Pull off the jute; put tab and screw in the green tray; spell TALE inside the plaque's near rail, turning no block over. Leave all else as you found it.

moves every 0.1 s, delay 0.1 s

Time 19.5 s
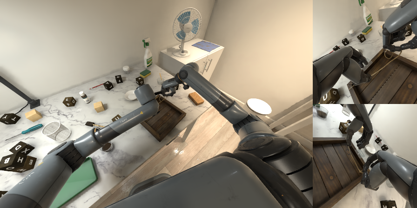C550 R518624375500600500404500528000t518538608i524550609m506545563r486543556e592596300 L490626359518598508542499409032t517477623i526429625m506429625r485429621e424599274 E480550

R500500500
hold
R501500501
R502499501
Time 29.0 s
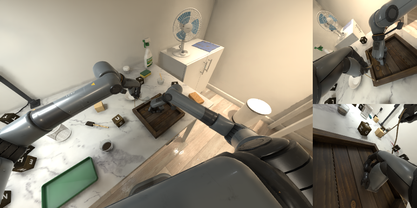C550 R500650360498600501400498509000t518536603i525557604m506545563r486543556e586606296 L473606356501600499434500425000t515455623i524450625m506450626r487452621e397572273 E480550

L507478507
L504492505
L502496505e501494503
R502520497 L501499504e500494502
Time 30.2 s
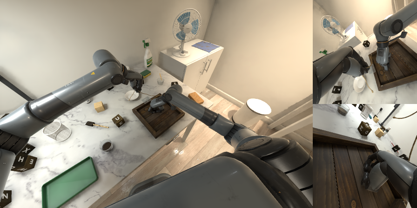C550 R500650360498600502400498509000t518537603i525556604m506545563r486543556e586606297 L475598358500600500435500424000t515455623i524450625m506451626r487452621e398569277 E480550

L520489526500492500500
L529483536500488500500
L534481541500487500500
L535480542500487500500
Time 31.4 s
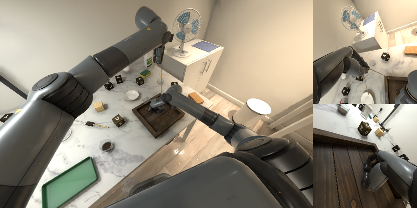C550 R500650360498600502400498509000t518537603i525556604m506545563r486543556e586606296 L505573391500600499469499405000t515455623i524449625m506451626r487452621e446546297 E480550

L502479504
L502476503
L502474502
L501473502
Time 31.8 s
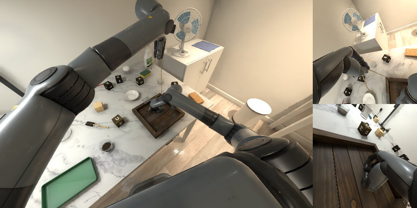C550 R499650360498600501400498509000t518537603i525557604m506545563r486543556e586606296 L506566391500600500469499405000t515454623i524449625m506451626r487452621e449542296 E480550

L501473502
R503520497 L502474502
L501480502
R503520497 L500486501
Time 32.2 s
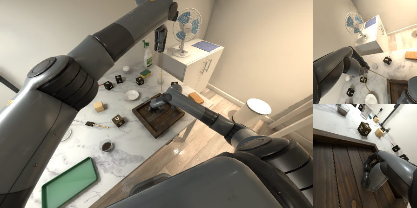C550 R499650360498600501400498509000t518537602i525557604m506545563r486543556e585606296 L507558392500600500469500405000t515454623i524449625m506451626r487452621e455537295 E480550

hold
R503518497
hold
R502519497
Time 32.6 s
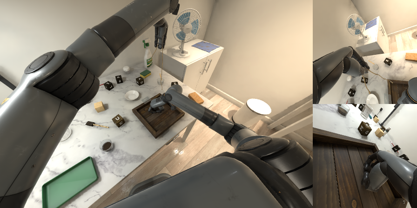C550 R500650360498600502400498509000t518537603i525556604m506545563r486543556e586606296 L507555392500600500469500405000t515454623i524449625m506451626r487452621e456535295 E480550

R502520497
hold
hold
hold
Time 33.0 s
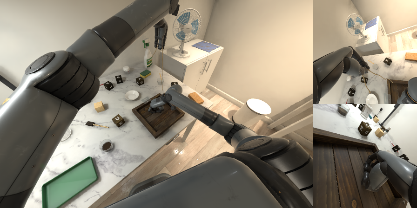C550 R500650360498600502400498509000t518537603i525556604m506545563r486543556e586606296 L507555392500600500469500405000t515454623i524449625m506451626r487452621e455535295 E480550

hold
hold
hold
hold
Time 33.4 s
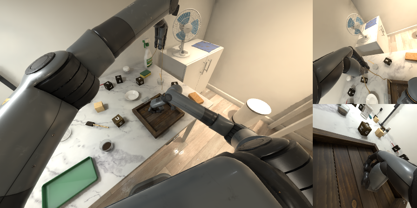C550 R500650360498600502400498509000t518537603i525556604m506545563r486543556e586606296 L507555392500600500469500405000t515454623i524449625m506451626r487452621e455535295 E480550

hold
hold
hold
hold
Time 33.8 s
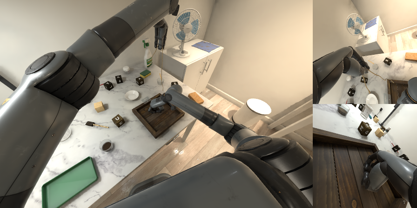C550 R500650360498600502400498509000t518537603i525556604m506545563r486543556e586606296 L507555392500600500469500405000t515454623i524449625m506451626r487452621e455535295 E480550

hold
hold
hold
hold
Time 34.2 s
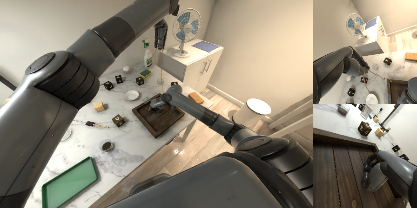C550 R500650360498600502400498509000t518537603i525556604m506545563r486543556e586606296 L507555392500600500469500405000t515454623i524449625m506451626r487452621e455535295 E480550

hold
hold
hold
hold
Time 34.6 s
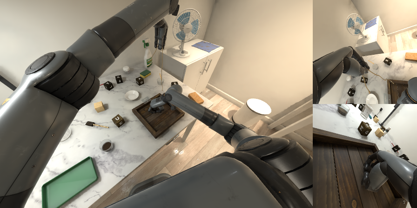C550 R500650360498600502400498509000t518537603i525556604m506545563r486543556e586606296 L507555392500600500469500405000t515454623i524449625m506451626r487452621e455535295 E480550

hold
hold
hold
hold
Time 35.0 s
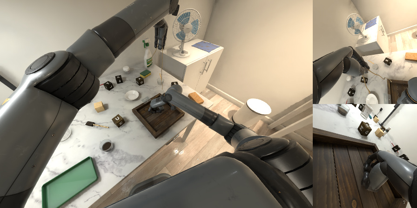C550 R500650360498600502400498509000t518537603i525556604m506545563r486543556e586606296 L507555392500600500469500405000t515454623i524449625m506451626r487452621e455535295 E480550

hold
hold
hold
hold
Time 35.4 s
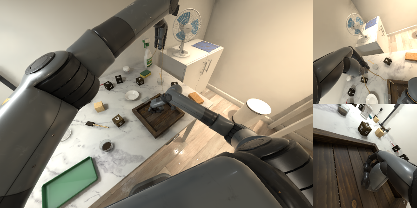C550 R500650360498600502400498509000t518537603i525556604m506545563r486543556e586606296 L507555392500600500469500405000t515454623i524449625m506451626r487452621e455535295 E480550

hold
hold
hold
hold
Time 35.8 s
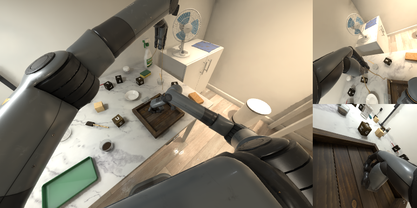C550 R500650360498600502400498509000t518537603i525556604m506545563r486543556e586606296 L507555392500600500469500405000t515454623i524449625m506451626r487452621e455535295 E480550

hold
hold
hold
Ri500501503 L495503498499501500500e483501501
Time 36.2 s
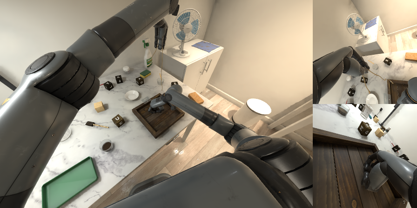C550 R500650360498600502400498509000t518537603i525556604m506545563r486543556e586606296 L507555392500600500469500405000t515454623i524449625m506451626r487452621e455535295 E480550

R503519497t500498504i500502504m500500502r500499502 L489505491499502500500
R502517497t500495504i500505504m500500506r500499505 L480508481500504500500
R502515497t500492505i501507505m500499510r500498509 L474510471500506500500
R502514497r500498508 L469511464499507500500
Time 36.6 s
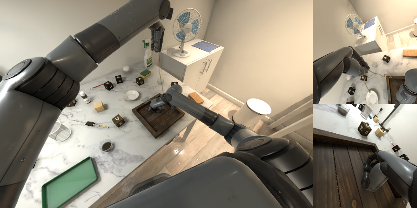C550 R500650360498600501400498509000t518537603i525556604m506544570r487541562e586606296 L500557382500600501463501407000t515454623i524449625m506451626r487452621e435541296 E480550

R502513497t500490506i501509506m500500505r500499505 L465511458498508500500
Rt500489506i501511506 L463511454498510500500e440521479
Rt499488507i501512507 L461512453499510500500
Rt499488507i501512507 L461512452498509500500
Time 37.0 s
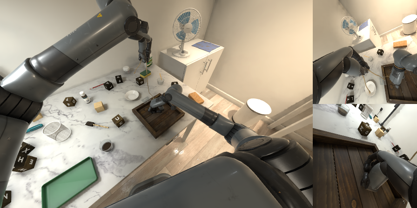C550 R500650360499600501400498509001t518534604i525559606m506544575r487540567e586606296 L484561363500600501452501413000t515454623i524449625m506451626r487452621e409551287 E480550

R503514498t499488507i501511507 L461512452498510500500
Rt499493503i500504503 L462511454498510500500
Rt500498501i500499500m500500498r500500498 L462512454498510500500
R503513498t500500501i500497500m500500497r500500497 L462512454498510501500
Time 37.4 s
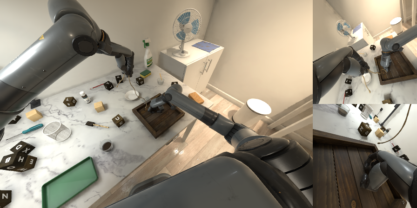C550 R500650360499600501400499509005t518532605i525561607m506544574r487540566e586606296 L467566341501600501440501420000t515454623i524449625m506451626r487452621e390560271 E480550

R503508498t500501501m500500497r500500497 L461511453498510501500
R503496499m500500497r500500497 L462511453498509500500
R502479499i500500501m500500497r500500497 L462511452498509500500
R500461501t500497502i501504502m500500504r500500504 L462510451499510500500
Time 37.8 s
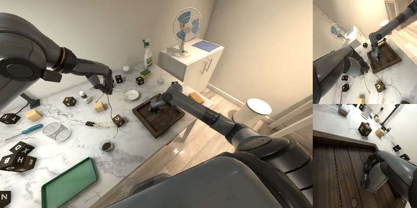C550 R500648358500600500400500509002t518533606i525559607m506544570r487540563e586605295 L453570322500600500431500428000t515454623i524449625m506451626r487452621e380564252 E480550

R499454500 L461509450499510500500
R499455500r500500504 L461510450498510501500
R499457501 L461511451498510501500e501514438
R499462502 L461511451499510500500e510527446
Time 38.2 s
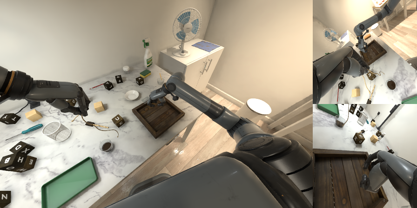C550 R500629359500600501400499509007t518530608i525563609m506544575r487540567e588601300 L436575301500600500421500439000t515454623i524449625m506451626r487452621e374566224 E480550

R500475500 L462510451499510500500e515535453
R500487500 L462510451498510500500e518533458
L460511451498509500500e520517453
L461511452498509501500e519498447
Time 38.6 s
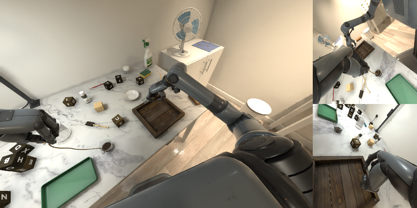C550 R500618359499600501400499509007t518530608i525563609m506544575r487540567e588597303 L419579279501600501413501450000t515454623i524449625m506451626r487452621e380580202 E480550

L462512452498510501500e519486446
L468518459499509500500e520482451
L477528471499506500500e519481460
L486539484e517490473
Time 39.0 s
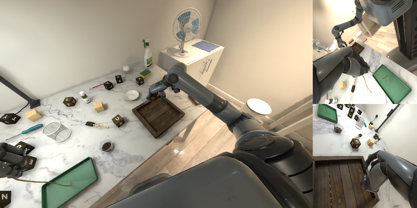C550 R500619359499600501400499509007t518530608i525563609m506544575r487540567e588597304 L404588260500600500407500462000t515454623i524449625m506451626r487452621e391576175 E480550

L493548493499501501500e516503482
L498552497e514507488
L500553499e512506490
L500553499
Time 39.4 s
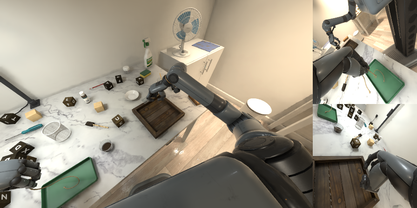C550 R500619359500600501400500509007t518530608i525563609m506544575r487540567e588597303 L402610258500600499407500463000t515454623i524449625m506451626r487452621e397578168 E480550

L500553499
L500553499
L499552499
L499544500
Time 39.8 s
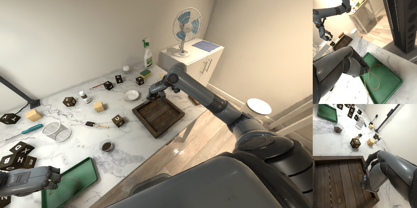C550 R500619359500600501400500509007t518530608i525563609m506544575r487540567e588597303 L402634257500600499407500463000t515454623i524449625m506451626r487452621e400581167 E480550

L500530500
L500515500500500500500t507469482i498522489m500511493r500499500
L500506500t504487493i500506497m500500497r499492500
Lt502512500i501490500m500491498r498482500
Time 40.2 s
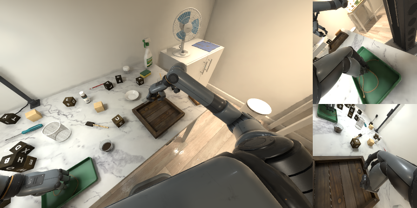C550 R500619359500600501400500509007t518530608i525563609m506544575r487540567e588597303 L402642257500600499407500463000t515454622i524449625m506449625r487450621e400582168 E480550

Lt502521501i501486499m500483500r498480500
Lt501523502i502483500m500487501r499487500
Lt500514501m500489500r499493500
Lt500505500
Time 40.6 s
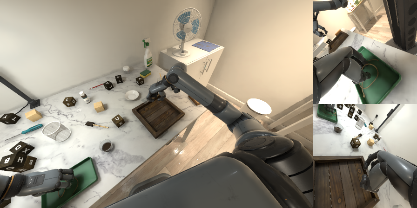C550 R500619359500600501400500509007t518530608i525563609m506544575r487540567e588597303 L402642257500600499407500463027t517476624i525431625m506434625r485431621e400582168 E480550

Li500499500r500499500
hold
hold
L500496500t500503500i500497499m500496500r500497500
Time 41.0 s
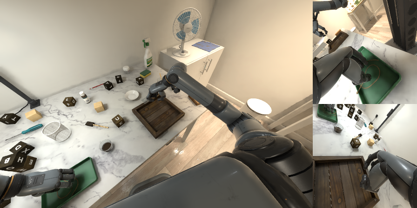C550 R500619359500600501400500509007t518530608i525563609m506544575r487540567e588597303 L402642257500600499407500463030t517477623i526430625m506430624r485430621e400582168 E480550

L500489500
L500476500i500498500
L500458500e497490497
L501445501
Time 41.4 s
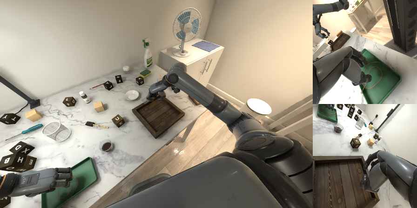C550 R500619359500600500400500509007t518530608i525563609m506544575r487540567e588597303 L402631257500600499407500463036t517479623i526427625m506427624r485427621e400580167 E480550

L501441501
L500449501
L499466500
L500482500
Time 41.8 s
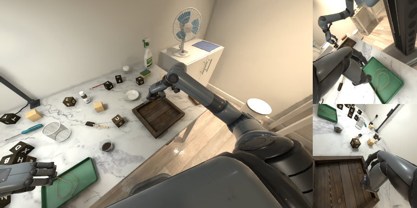C550 R500619359500600500400499509007t518530608i525563609m506544575r487540567e588597303 L402610257500600499407499463036t517479623i526427625m506427624r485427621e398578168 E480550

L500493500
hold
hold
E501500
E517500
